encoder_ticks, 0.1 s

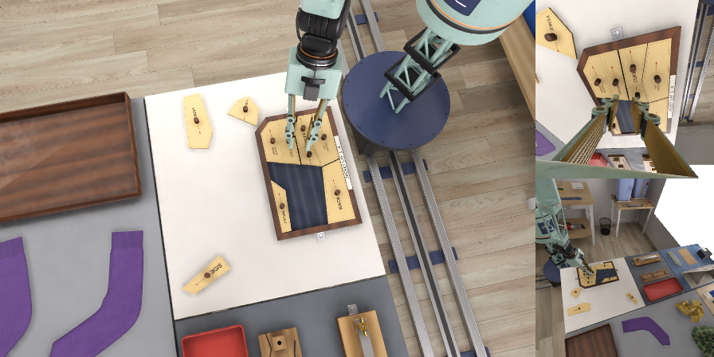R joints 9 61 130 -38 -34 -15, 682 19 80, 33 30 -89, -67 74 0, 30. Torso joints 347. Base. Camera 1005 242 1033, -19 -20 -96, -77 64 2
2146,2739,3527,1621,1658,1876,30,347,0,0,2048

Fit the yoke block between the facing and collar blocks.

2212,2736,3477,1417,1707,1931,30,347,0,0,2048
